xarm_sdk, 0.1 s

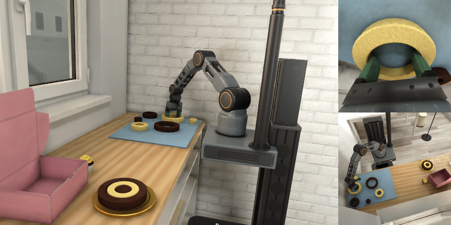R 440 -403 35, 9 -10 -99, 73 68 0, 76. Base. Camera 85 1306 475, 21 -95 -23, -97 -23 5
arm.set_servo_cartesian([440.3, -403.1, 35.4, -179.8, 7.5, 132.9])
arm.set_gripper_position(684)
base.move(0.0, 0.0, 0.0)

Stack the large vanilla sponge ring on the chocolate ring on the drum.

arm.set_servo_cartesian([440.3, -403.1, 53.8, -179.8, 7.5, 132.8])
arm.set_gripper_position(692)
